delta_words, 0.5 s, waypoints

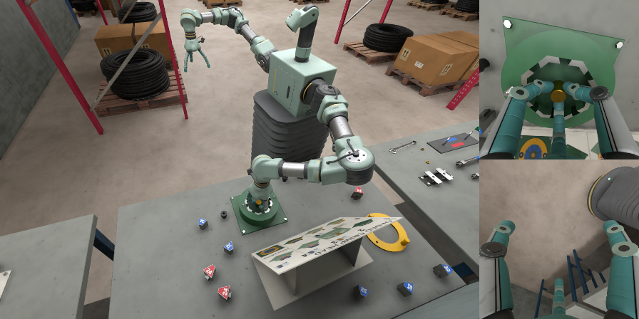R -270 548 1306, 0 100 0, 42 0 -91, 142, tips 0 -82 147, 71 41 147, -71 41 147. L 80 795 494, -1 100 3, 55 -2 83, 17, tips 0 15 145, 15 -9 146, -15 -9 146. Base. Camera 1702, 0 73 69, 100 0 0

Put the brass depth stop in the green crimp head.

R away 1 tipaway 0 L down 1 open 12t500470480i462521466m538522466 B500500500
